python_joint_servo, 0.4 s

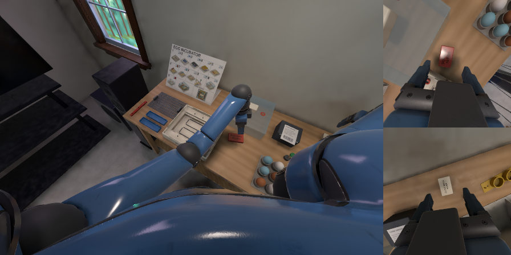R joints 71 58 48 1 -89 -23, 316 -883 155, 11 -27 -96, -75 -66 10, 76. L joints -53 49 66 15 -105 -51, 424 -324 152, -9 -28 -96, -95 31 0, 80. Torso joints 609. Base. Camera 98 -11 725, 52 -8 -85, -15 -99 0
right.servo_j([1.236, 1.013, 0.837, 0.014, -1.553, -0.402])
right.gripper.move(0.076)
left.servo_j([-0.919, 0.850, 1.154, 0.253, -1.825, -0.885])
left.gripper.move(0.080)
torso.move(0.609)
base.move(0.000, 0.000, 0.000)

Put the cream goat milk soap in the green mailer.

right.servo_j([1.236, 1.017, 0.843, 0.014, -1.564, -0.402])
left.servo_j([-0.919, 0.854, 1.160, 0.254, -1.835, -0.882])
torso.move(0.567)
